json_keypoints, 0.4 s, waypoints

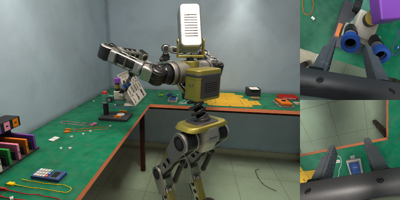R 461 -133 273, 0 0 -100, 69 73 0, 48. L 405 221 268, 36 37 -86, 80 -59 9, 48. Base. Camera -917 867 540, 82 -51 -26, -53 -85 -1
{"right": {"points": [460.5, -133.3, 392.6, 437.7, -158.0, 272.4, 484.5, -108.4, 272.7]}, "left": {"points": [361.2, 176.7, 371.0, 432.3, 200.7, 271.3, 377.8, 240.6, 265.2]}, "base": [0.0, 0.0, 0.000]}

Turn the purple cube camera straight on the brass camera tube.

{"right": {"points": [460.7, -133.1, 391.9, 437.8, -157.8, 271.8, 484.6, -108.2, 272.1]}, "left": {"points": [354.4, 170.0, 386.3, 425.3, 194.0, 286.6, 370.8, 233.9, 280.5]}}
